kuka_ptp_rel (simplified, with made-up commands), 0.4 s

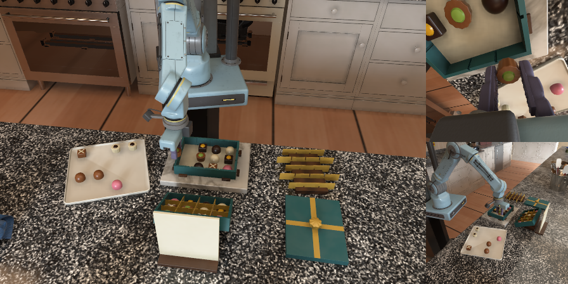R joints 13 38 5 95 -19 55 -88, 594 -93 82, 0 0 -100, 92 -38 0, 26. Torso joints 577. Base. Camera 1369 -103 761, -75 11 -65, 14 99 0

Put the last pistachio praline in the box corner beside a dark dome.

PTP_REL {A1 -1.20, A2 0.31, A3 1.28, A4 1.07, A5 -1.12, A6 -1.48, A7 -1.99}
GRIP(20.0)
